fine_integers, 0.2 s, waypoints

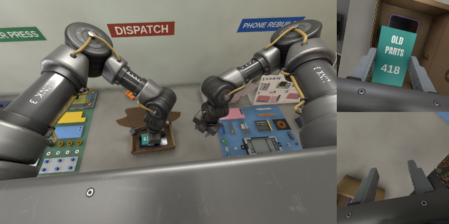R 339 -196 122, 0 0 -100, -73 -68 0, 51. L 332 56 115, -1 21 -98, 100 5 0, 54. Base. Head -6 60. Camera 116 -7 731, 50 -5 -87, -10 -100 0
33920,-19610,12155,-28805,12508,-1,5068,33166,5620,11492,-20501,-21623,-2142,5435,0,0,0,-986,10497

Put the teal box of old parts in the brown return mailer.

33933,-19659,12126,-28807,12510,-16,5068,33161,5607,11489,-20529,-21595,-2155,5301,7,0,0,-979,10497
